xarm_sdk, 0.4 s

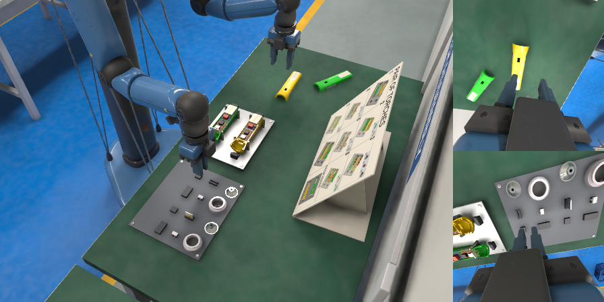R 485 -282 82, 1 0 -100, 5 -100 0, 14. L 455 224 101, 0 0 -100, -100 -9 0, 46. Base. Camera 943 -802 940, -38 54 -75, 83 56 -2
right.set_servo_cartesian([485.4, -281.7, 82.0, -179.8, -0.4, 3.1])
right.set_gripper_position(126)
left.set_servo_cartesian([455.2, 223.6, 101.0, 179.9, -0.1, -84.9])
left.set_gripper_position(413)
base.move(0.0, 0.0, 0.0)

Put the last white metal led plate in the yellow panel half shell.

right.set_servo_cartesian([522.1, -369.5, 73.9, -179.8, -0.4, 2.2])
left.set_servo_cartesian([455.4, 223.4, 100.9, 179.8, -0.1, -84.9])
base.move(0.1, -0.1, 0.0)
